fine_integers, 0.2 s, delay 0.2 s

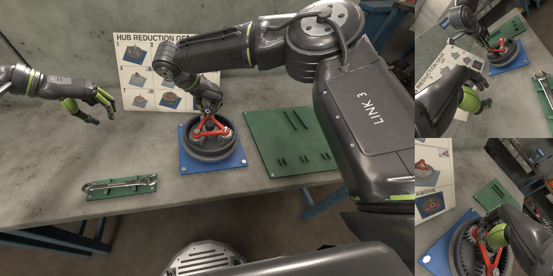R 530 -81 109, 0 0 -100, 20 -98 0, 10, tips 13 32 125, 23 58 125, 6 56 125, -10 43 56, -22 41 51. L 478 223 170, 6 -17 -98, -34 93 -18, 26, tips 15 -27 124, 23 -67 126, 6 -67 125, -10 -40 66, -21 -39 59. Base. Head -9 50. Camera 97 -10 488, 63 -10 -77, -16 -99 0
53017,-8145,10884,-31220,-3185,8,954,1276,3243,12482,2309,5783,12475,597,5612,12450,-998,4264,5576,-2187,4143,5057,47827,22307,17047,-5363,30558,-2729,2554,1504,-2650,12433,2335,-6702,12564,612,-6707,12512,-992,-4013,6571,-2093,-3859,5934,0,0,0,-1569,8742

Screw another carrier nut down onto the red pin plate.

53000,-8066,10695,-30373,8093,88,0,1501,3761,12378,2319,5589,12416,597,5429,12394,-1010,4279,5563,-2157,4140,5092,47852,22318,17021,-5366,30558,-2717,2569,1497,-2655,12436,2331,-6696,12566,611,-6792,12544,-999,-3987,6508,-2057,-3864,5939,18,13,2,-1565,8740
